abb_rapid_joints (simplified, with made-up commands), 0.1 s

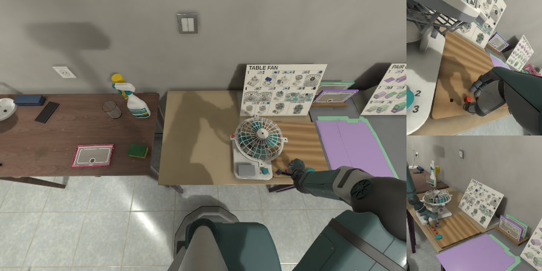R joints -52 58 109 -24 -2, 381 429 43, 1 -1 -100, 60 80 0, 27, tips 15 26 125, 21 68 126, 4 68 125. Torso joints 715. Base. Head 90 65. Camera -60 234 884, 0 42 -91, 100 0 0
MoveAbsJ [-51.7,57.6,109.4,-24.0,-1.7], v10, fine, tool0;
g_MoveTo 27.2;
Set_thumb [15.1,25.9,124.8];
Set_index [21.2,67.9,125.5];
Set_middle [3.7,68.1,125.2];
Set_torso [714.9];
Set_base [0.0,0.0,0.0];
Set_head [89.9,65.0];

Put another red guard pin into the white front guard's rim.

MoveAbsJ [-51.6,59.3,108.4,-24.8,-1.8], v80, fine, tool0;
g_MoveTo 26.7;
Set_thumb [15.3,25.8,124.7];
Set_middle [3.7,67.8,126.0];
Set_base [0.2,0.0,0.0];
